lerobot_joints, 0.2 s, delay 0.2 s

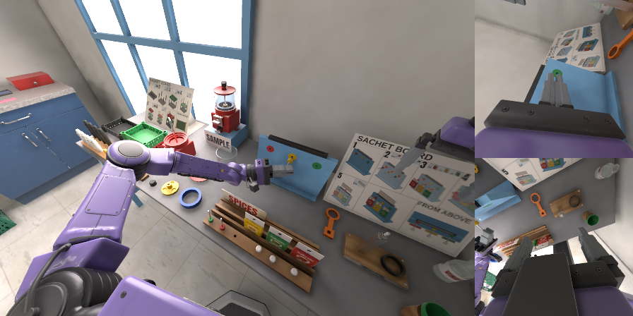R joints 156 52 48 97 82 126 -164, 451 -300 345, 0 0 -100, -46 -89 0, 94. L joints 96 34 56 95 -124 49 103, 558 -39 174, 27 -95 15, -4 -16 -99, 5. Torso joints 691. Base. Camera 129 25 607, 69 22 -69, 30 -95 0
{"right_j1.pos": 155.7, "right_j2.pos": 51.9, "right_j3.pos": 48.0, "right_j4.pos": 96.7, "right_j5.pos": 82.1, "right_j6.pos": 126.4, "right_j7.pos": -163.7, "right_grip.pos": 100, "left_j1.pos": 96.1, "left_j2.pos": 34.1, "left_j3.pos": 56.3, "left_j4.pos": 94.5, "left_j5.pos": -124.0, "left_j6.pos": 48.8, "left_j7.pos": 103.3, "left_grip.pos": 5, "t1.pos": 690.8, "forward.pos": 0.0, "left.pos": 0.0, "turn_left.pos": 0.0}

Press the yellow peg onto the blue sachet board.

{"right_j1.pos": 155.7, "right_j2.pos": 51.9, "right_j3.pos": 48.0, "right_j4.pos": 96.7, "right_j5.pos": 82.1, "right_j6.pos": 126.4, "right_j7.pos": -163.7, "right_grip.pos": 100, "left_j1.pos": 96.1, "left_j2.pos": 32.1, "left_j3.pos": 56.0, "left_j4.pos": 91.4, "left_j5.pos": -124.5, "left_j6.pos": 49.9, "left_j7.pos": 104.7, "left_grip.pos": 0, "t1.pos": 690.8, "forward.pos": 0.0, "left.pos": 0.0, "turn_left.pos": 0.0}
